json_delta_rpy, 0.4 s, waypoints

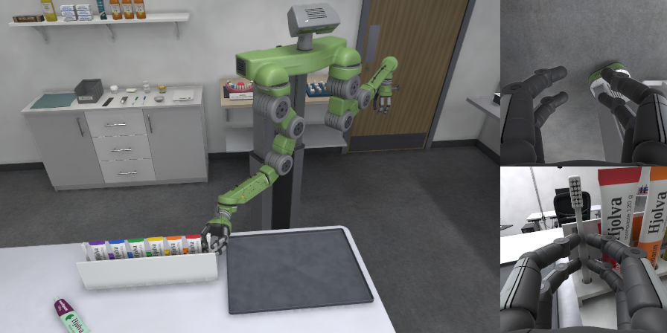R 298 -615 105, 71 -70 0, -70 -71 -7, 5, tips 18 -10 146, 18 10 147, -18 11 146, -18 -11 146. L -16 648 187, 0 0 -100, 86 -51 0, 40, tips 18 28 147, 18 -28 147, -18 -28 146, -18 28 147. Base. Camera 1089 -971 1005, -70 46 -55, 56 83 -1

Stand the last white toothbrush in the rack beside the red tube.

{"right": {"position": {"x": 1.7, "y": -1.1, "z": 0.0}, "rotation": {"roll": -0.1, "pitch": -0.1, "yaw": 3.0}, "grip": 0.00, "thumb": {"thumb_x": 0.0, "thumb_y": 5.4, "thumb_z": -2.3}, "index": {"index_x": 0.0, "index_y": -9.3, "index_z": -3.6}, "middle": {"middle_x": 0.0, "middle_y": -7.4, "middle_z": -3.1}, "ring": {"ring_x": 0.0, "ring_y": 7.7, "ring_z": -3.3}}, "left": {"position": {"x": 0.1, "y": -0.5, "z": 0.3}, "rotation": {"roll": 0.0, "pitch": 0.1, "yaw": -0.6}, "thumb": {"thumb_x": -0.3, "thumb_y": 0.3, "thumb_z": -0.1}, "index": {"index_x": 0.0, "index_y": 0.1, "index_z": -0.1}, "middle": {"middle_x": 0.0, "middle_y": 0.2, "middle_z": -0.1}, "ring": {"ring_x": 0.0, "ring_y": -0.1, "ring_z": -0.1}}, "base": {"forward": -0.9, "left": -0.3, "turn_left": 0.0}}
